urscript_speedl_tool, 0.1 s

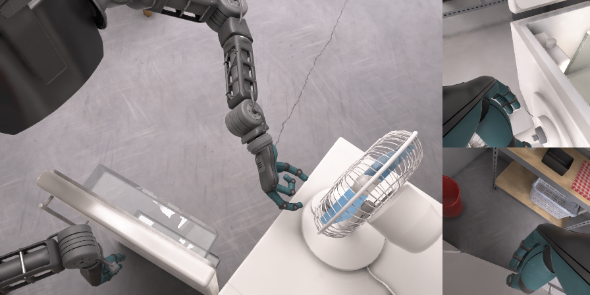R -279 1022 127, 38 85 38, -53 53 -66, 11, tips 15 34 125, 21 59 125, 4 60 125, -12 60 122. L 182 878 277, 88 35 -31, 33 0 94, 57, tips 15 -10 124, 23 -83 125, 6 -83 126, -10 -40 66. Camera 1810, -1 91 41, 100 1 0

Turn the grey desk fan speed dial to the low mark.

speedl(in_tool([0.000, 0.000, 0.000, 0.00, 0.00, 0.00]), a=5) # right
rq_move(227) # right
set_thumb([0.000, 0.000, 0.000]) # right
set_index([0.000, 0.000, 0.000]) # right
set_middle([0.000, 0.000, 0.000]) # right
set_ring([0.000, 0.000, 0.000]) # right
speedl(in_tool([0.004, 0.000, 0.128, 0.00, 0.00, 0.00]), a=5) # left
rq_move(105) # left
set_thumb([0.000, 0.000, 0.000]) # left
set_index([0.000, 0.000, 0.000]) # left
set_middle([0.000, 0.012, 0.000]) # left
set_ring([0.000, 0.000, 0.000]) # left
